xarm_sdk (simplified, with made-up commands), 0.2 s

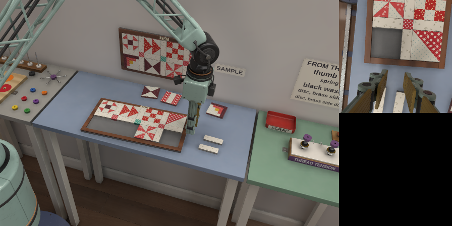R 439 -641 80, -1 2 -100, 100 0 -1, 37. Base. Camera -482 -810 972, 72 20 -67, 30 -95 3
arm.set_servo_cartesian([439.3, -640.5, 79.6, -179.7, -1.2, 89.8])
arm.set_gripper_position(176)
base.move(0.0, 0.0, 0.0)

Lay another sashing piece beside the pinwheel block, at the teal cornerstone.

arm.set_servo_cartesian([451.7, -693.7, 72.6, -179.8, -0.1, 88.8])
base.move(0.0, -0.1, 0.0)
